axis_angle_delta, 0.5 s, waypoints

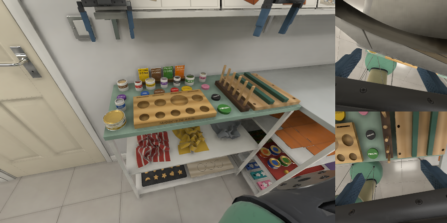R 507 -538 310, 0 0 -100, 0 -100 0, 110. L 643 -21 303, 0 0 -100, 0 -100 0, 110. Base. Camera 140 -28 398, 70 -25 -67, -34 -94 0

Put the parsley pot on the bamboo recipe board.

right position: -0.2 -0.5 -0.1; rotation: 0.84 -0.54 0.00 0.3
left position: -0.2 -0.5 0.2; rotation: 0.75 -0.61 -0.25 0.2
base: -5.3 -7.9 0.1
